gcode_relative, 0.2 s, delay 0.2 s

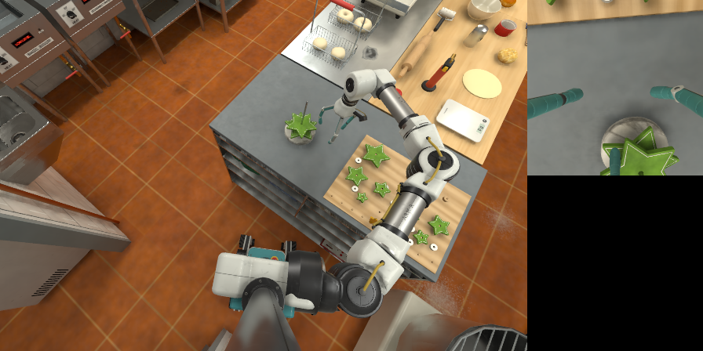R 655 -219 98, -2 6 -100, -43 90 6, 104, tips 0 -55 199, 52 30 199, -52 30 199. Base. Camera 45 0 1027, 36 5 -93, 14 -99 0

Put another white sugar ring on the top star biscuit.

G91 G1 X-34.3 Y-35.0 Z-1.2 A-0.4 B-0.4 C6.0 S64.8
M100 (thumb) 0.0 8.3 0.0
M100 (index) -6.8 -4.4 0.0
M100 (middle) 8.5 -4.4 0.0
